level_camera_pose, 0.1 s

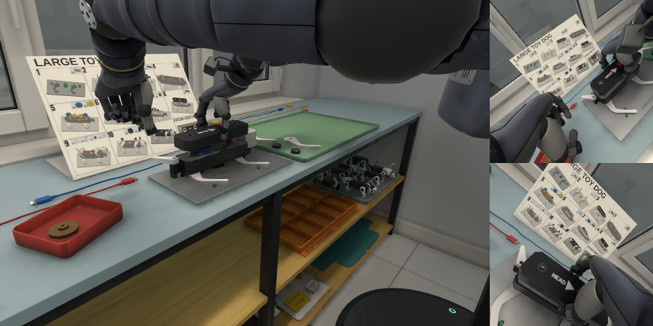R -73 205 719, -3 100 5, -74 -6 67, 52, tips 15 13 124, 24 80 126, 6 80 125, -10 43 56, -22 42 51. L -171 152 517, 14 99 9, 54 0 -84, 12, tips 18 -28 107, 18 -66 108, 7 -43 74, -10 -40 66, -21 -39 60. Base. Camera 1024, 1 37 93, 100 -2 0
R482551430497600505426494567052t500500500i500500500m500500500r500500500l500500500 L457538379514599509554500416012t500500500i500500500m500500500r500500500l500500500 B500500500

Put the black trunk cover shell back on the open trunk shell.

R482553430496600505426494567037t503533492i499483497m499483496l501500500 Ll500500499
